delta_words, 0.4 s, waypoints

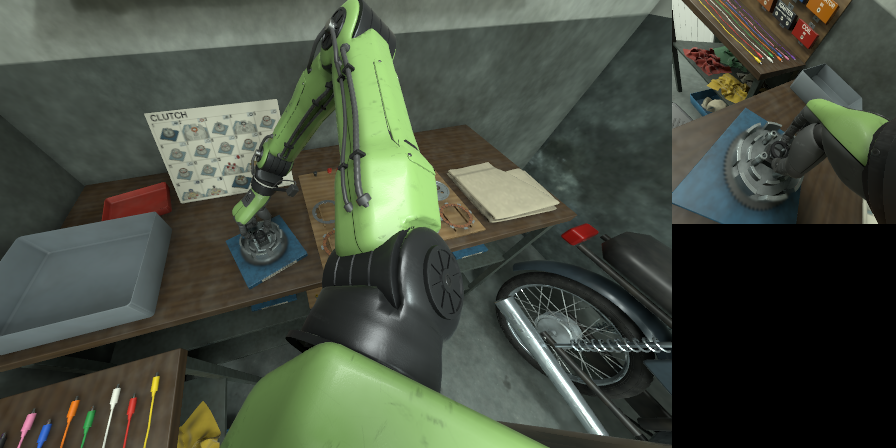R -222 521 374, 0 100 -1, -82 -1 -57, 15, tips 16 26 124, 15 68 125, 7 44 67, -10 42 60. Base. Head -66 52. Camera 612, 0 79 61, 100 0 0

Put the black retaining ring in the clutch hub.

R down 8 close 15t500504499i501496499m500500500r500500500 B500500500
